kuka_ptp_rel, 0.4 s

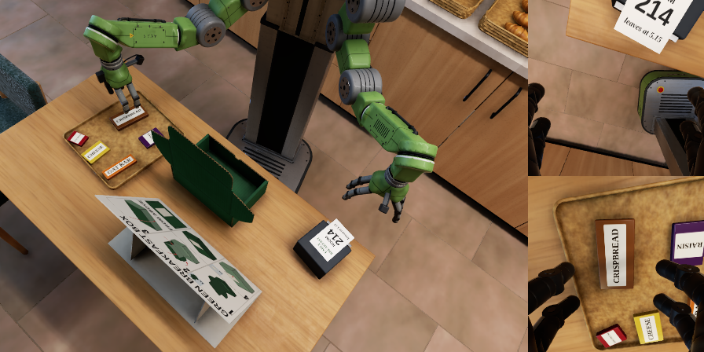R joints 32 -26 74 65 121 147 25, 395 -396 113, 0 0 -100, 45 89 0, 74, tips 18 -45 147, 18 45 147, -18 45 147, -18 -45 147. L joints 35 -21 85 53 111 158 166, 405 426 173, 0 0 -100, 0 -100 0, 126, tips 18 74 147, 18 -74 147, -18 -74 147, -18 74 147. Torso joints 734. Base. Camera 966 220 1084, -47 -10 -88, -41 90 12

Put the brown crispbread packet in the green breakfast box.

R: PTP_REL {A1 -0.03, A2 3.20, A3 -11.67, A4 3.98, A5 6.94, A6 -9.14, A7 6.96}
R: GRIP(74.8)
